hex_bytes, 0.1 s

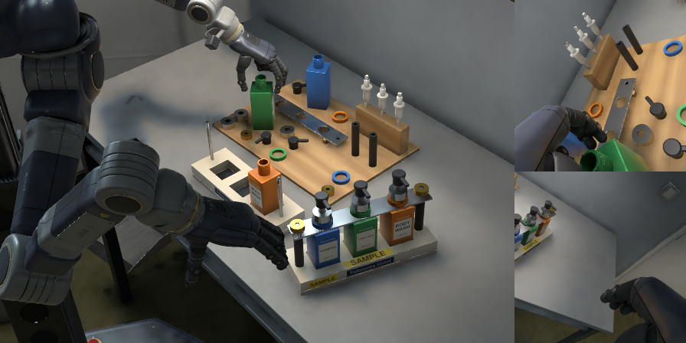R -90 776 763, 0 100 0, 92 0 38, 96, tips 15 -12 123, 21 106 124, 4 106 125, -13 107 122, -28 104 102. L -67 1040 1607, 0 100 0, -99 0 11, 63, tips 15 -8 125, 24 -85 125, 7 -86 125, -10 -40 66, -22 -39 59. Base. Camera 1160, -5 63 78, 100 7 0

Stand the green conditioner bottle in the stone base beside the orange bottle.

8008008008008008000008008008008008008008008008008008008008008008008017FE8188008008006CA7FF7E1800800821800800821800800800800800800800800800800
